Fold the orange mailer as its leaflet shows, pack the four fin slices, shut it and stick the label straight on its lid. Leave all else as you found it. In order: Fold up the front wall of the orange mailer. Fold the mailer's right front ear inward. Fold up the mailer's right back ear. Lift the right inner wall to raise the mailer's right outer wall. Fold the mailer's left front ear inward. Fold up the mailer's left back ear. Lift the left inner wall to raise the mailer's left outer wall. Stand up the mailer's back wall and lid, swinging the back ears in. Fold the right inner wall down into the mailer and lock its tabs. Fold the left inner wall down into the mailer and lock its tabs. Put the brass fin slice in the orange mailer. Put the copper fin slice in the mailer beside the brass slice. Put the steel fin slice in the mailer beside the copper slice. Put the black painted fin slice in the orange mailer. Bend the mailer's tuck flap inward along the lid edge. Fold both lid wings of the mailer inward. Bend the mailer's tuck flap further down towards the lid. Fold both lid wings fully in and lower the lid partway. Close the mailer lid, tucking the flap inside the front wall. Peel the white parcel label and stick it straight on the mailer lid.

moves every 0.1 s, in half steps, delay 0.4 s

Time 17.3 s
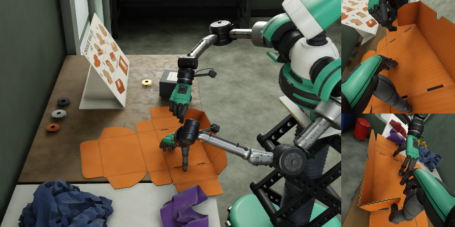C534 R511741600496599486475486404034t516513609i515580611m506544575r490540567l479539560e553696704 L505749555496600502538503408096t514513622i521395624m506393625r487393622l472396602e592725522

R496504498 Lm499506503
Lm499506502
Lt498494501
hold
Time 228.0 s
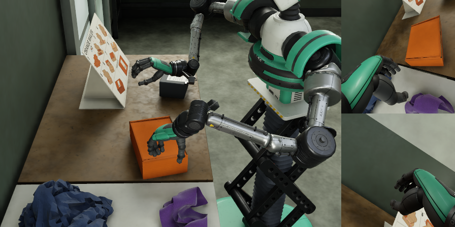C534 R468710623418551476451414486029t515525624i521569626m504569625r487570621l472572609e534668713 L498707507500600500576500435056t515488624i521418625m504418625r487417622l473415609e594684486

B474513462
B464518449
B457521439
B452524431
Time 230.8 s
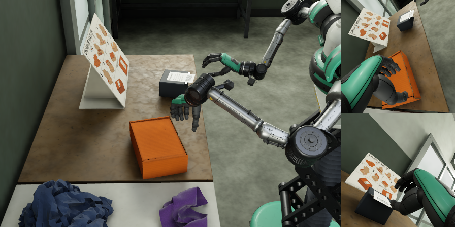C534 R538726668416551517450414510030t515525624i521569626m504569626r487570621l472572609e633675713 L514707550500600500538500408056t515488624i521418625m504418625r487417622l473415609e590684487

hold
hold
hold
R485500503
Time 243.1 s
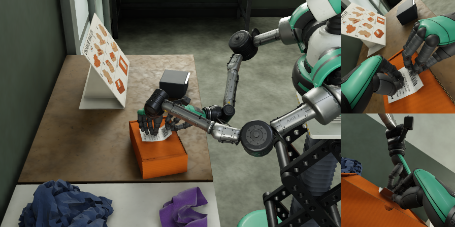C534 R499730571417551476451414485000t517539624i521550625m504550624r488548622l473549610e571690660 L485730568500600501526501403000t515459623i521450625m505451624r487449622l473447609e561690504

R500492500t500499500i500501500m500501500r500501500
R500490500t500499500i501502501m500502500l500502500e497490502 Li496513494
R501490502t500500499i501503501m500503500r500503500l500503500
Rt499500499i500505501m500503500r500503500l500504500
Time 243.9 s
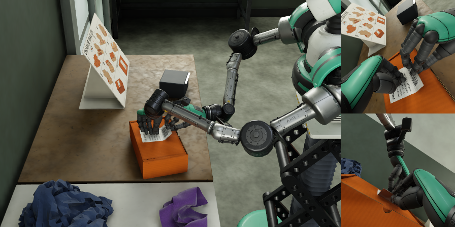C534 R498728571417551476451414485002t518534625i522549625m504552624r488549621l473551609e571689660 L484731568499600501526501403000t515450621i525455624m504451624r487449622l473447609e561690504

R516496505i499506499r499502500l500505500 Lt500506501m500499501
R519498506t496501499m500501500 Li501497501
R521498505i500500499 Lt499505501
R526498506t497503499 Lt499505501i501496501m499498502
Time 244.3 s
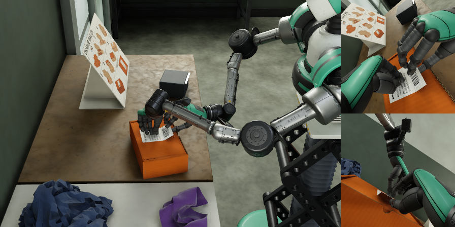C534 R499728571417551477451414485021t517524625i522559626m504562625r488562622l473562610e571689660 L485731568499600500526501403000t513451621i522453624m504451624r487449622l473447609e561690504

R530498508t497504499 Lt498506501i501496502
R531498509500498497500t500504500e507494520 Lt498506501i502495502m499497502
R528498507t502504501e505494514 Lt498506501
R515500504t502503501
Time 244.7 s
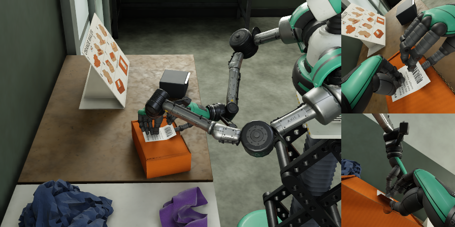C534 R502728572417551476451414486027t515522624i521565625m504564625r487564622l473567610e572689662 L485730568499600500526501403000t514453620i523453624m504452624r487449622l473447609e561691504

Li502494502
Lt497506501
Li503494502m499496503
Lt497506501
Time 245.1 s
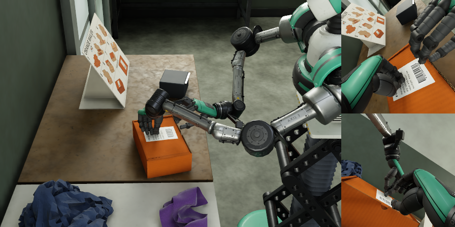C534 R509727574418551476451414485023t514527624i521564625m504564625r487564622l473567610e574688665 L485730568499600500526500403000t513454620i523454624m503452624r487449622l473447609e561690504

Lt497506501
R496500498
Li502493503
hold
Lm498495503
Lt497504501
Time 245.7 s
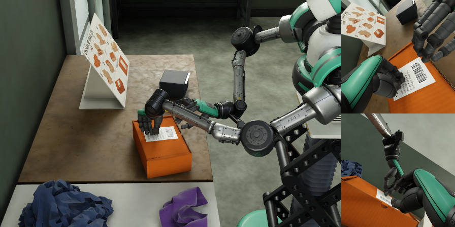C534 R510727574418552476451414485021t515529625i521564625m504564625r487564622l473567610e574689666 L484730568499600500526501403000t513455619i524454624m503453624r487449622l473447609e561690504

hold
R505494504t500495500i500505500m500506500r500506500l500506500 L499506498i502495502
R521480509t500489500i500511500m500511500r500510500l500510500 L498490501499498498500
R521468529502496493500t500485500i500516500m500514500r500516500l500515500 L490482503i501497501
R508462559508490484500t500483500i500517500m500515500r500513500l500517499e524440577 L476482498500498500500t500496499i499502499m500499500
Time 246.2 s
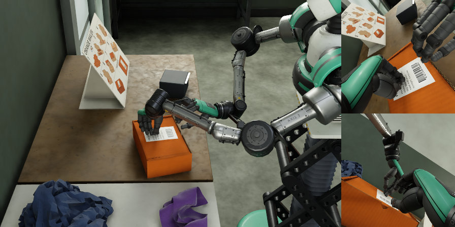C534 R509727574418551476451414485021t515529625i521564625m504564625r487564622l473567610e574689665 L485730568499600500526500403000t512457619i524452625m503452624r487449622l473447609e561690504

R491460583512484476500t500482500i500517500m500517500r500515500l500516498e538414596 L474494494t503485495i497509497m501503498
R479462597514480468500t500482500i500517500m500519500r500518500l500514496e558404599 L482508496t505476491i497514494m501506497
R473464599514478465500t501483499i500516500m500519500r500520500l500513495e568406586 L492518499t504481492i497511495
R472466594515480467500t501486498i499511499m500515499r500513499e567416568 L497522500t502492497i497502498m501504498
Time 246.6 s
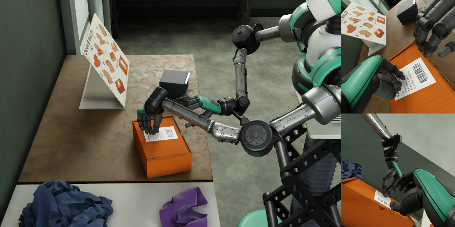C534 R513723576419553475449415484041t515519625i521575625m504575625r487575622l473577610e576686670 L484729568500600500527500404000t510460620i525448626m501448627r487449622l473447609e560689504

R477472581514482472500i500506499r500508499e552430544 L502510499t500506503i498497501m501500500
R482476560509486479500t500496499i500503499r500505500l499506497e537448527 L505488496t499514506i499493503m500496502
R487484537505492486500 L518480501m500497502
R493492515502496493500 L537480510t499512505
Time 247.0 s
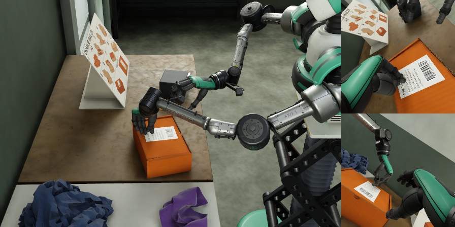C534 R510716595436571471436430469087t515496625i521598626m504598626r487597622l473596607e587668689 L480730567500600500527500404000t513445616i524457623m502450625r487449621l473447609e558687507

Rm500500501 L556492516t498512504i501498501
R502500499 L563494518e523520461
L560500518m500498500
L553504515t498511503i501497501
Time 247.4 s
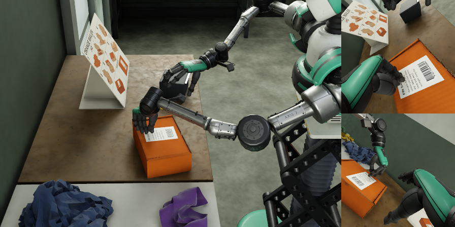C534 R507712608451582471429443458096t515488623i521605624m504606625r487607622l472604603e596656696 L481728568499600500527500404000t513447617i523452625m502450626r487449621l473447609e559688506

L539508513t497511503
L523514508i502497501m500498501
L510522503i502496501
L503522500
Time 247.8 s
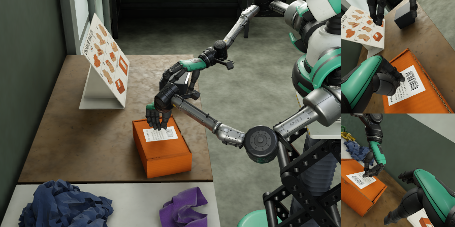C534 R507712609452583471429444458096t515488623i521606624m504606626r487607622l472605602e596656696 L493727571499600499527500404000t513449617i523452625m502450625r487449621l473447609e564692498

L500518500t496511503m500498501
hold
Lt496510503i502495502
Li503494502
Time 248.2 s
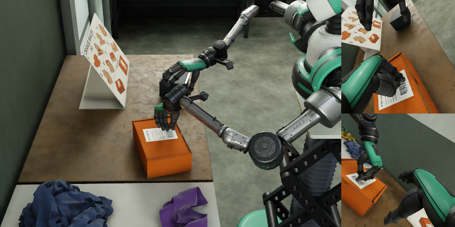C534 R507712609452583471429444458096t515488623i521606624m504606626r487607622l472605602e596656696 L499730573499600500527500404000t513449616i524453625m503450625r487449621l473447609e566695496

hold
hold
hold
R501500502
hold
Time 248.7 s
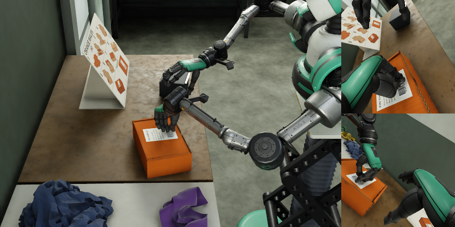C534 R507712609452583471429444458096t515488623i521606624m504606626r487607622l472605602e596656696 L499731573499600500527500404000t514451616i524453625m503452624r487449621l473447609e567696496

Lm500497501
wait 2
L500480497t496512504i503490503m499493503r500495502l498496501
L502452496499498498500t494533507i504473504m498474506r499479505l496480503
L507426480500494500500t494553505i503454501m497452504r498457503l497458497
L519422459503486500500t500551500i501454497m500455500r500456499l501457492
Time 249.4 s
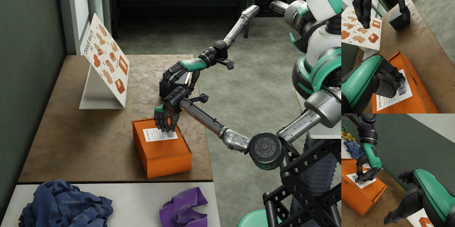C534 R507712609452583471429444458096t515488623i521606624m504606626r487607622l472605602e596656696 L499731573499600500527500404000t514451616i524453625m503451624r487449621l473447609e567696496

R502498499 L535434425504476502500t503532497i497467495m503472497r502471496
L547450401504468502500t502514497i496483495m503486496r502487497l503488494
L552458388505464504500t503504500i496493498r501492498
L553460387507464502500t502501501l500498499
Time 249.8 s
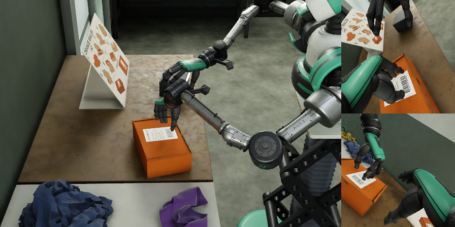C534 R507712609452583471429444458096t515488623i521606624m504606626r487607622l472605602e596656696 L500720570499600500530500405060t508492624i529418629m500415630r486417627l469415610e566693494

L553462389506464501500t502499501i498497499e596452400
L549464395506466501500
L541470413503472500500t501499500
L528480437502480499500
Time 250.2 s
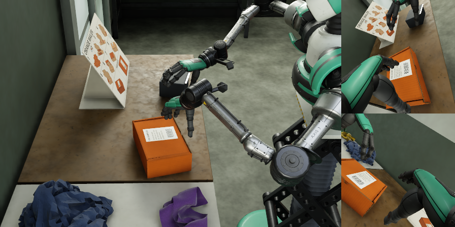C534 R507712609452583471429444458096t515488623i521606624m504606626r487607622l472605602e596656696 L509710549496600504551505414096t512514621i524395625m503394626r488395622l473397603e577691475

L512490466500488500500i499501500
L503496488500496500500t501500501
Li499500500
Lt501499501
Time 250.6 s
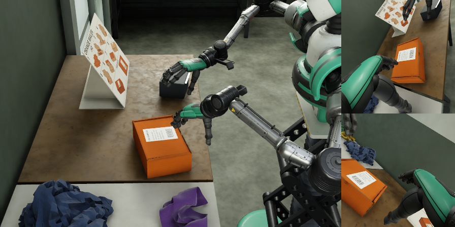C534 R507711609452583471429444458096t515488623i521606624m504606626r487607622l472605602e596656696 L518703529494600506569509428096t514513622i523393624m504393625r488393622l472396602e597679456

L500500500
hold
hold
hold
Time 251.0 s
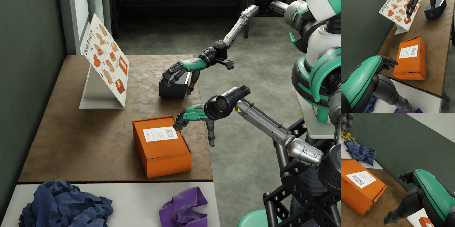C534 R507712609452583471429444458096t515488623i521606624m504606626r487607622l472605602e596656696 L519702527494600506572509431096t515513623i521394624m504393625r488393622l472396602e602674453

hold
hold
hold
hold
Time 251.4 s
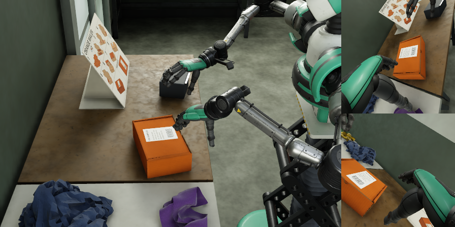C534 R507712609452583471429444458096t515488623i521606624m504606626r487607622l472605602e596656696 L519702526494600506571509431096t515512623i521394624m504393625r488393622l472396602e602674453

hold
hold
hold
hold
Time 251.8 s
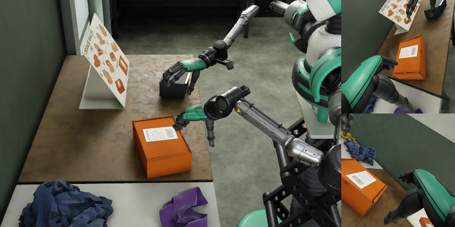C534 R507712609452583471429444458096t515488623i521606624m504606626r487607622l472605602e596656696 L519702527494600506571509431096t515512623i521394624m504393625r488393622l472396602e602674453

done
